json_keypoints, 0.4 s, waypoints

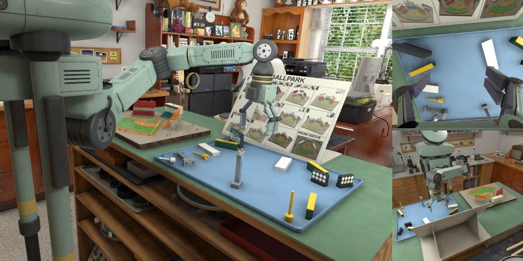R 716 -172 104, 0 0 -100, -9 -100 0, 110. Base. Camera -66 -699 349, 67 69 -27, 73 -68 5
{"arm": {"points": [716.6, -171.8, 223.5, 721.6, -107.1, 103.6, 710.4, -236.2, 103.5]}, "base": [0.0, 0.0, 0.000]}

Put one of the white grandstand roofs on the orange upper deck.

{"arm": {"points": [729.7, -266.7, 191.2, 712.6, -204.0, 71.3, 746.9, -328.9, 71.1]}}
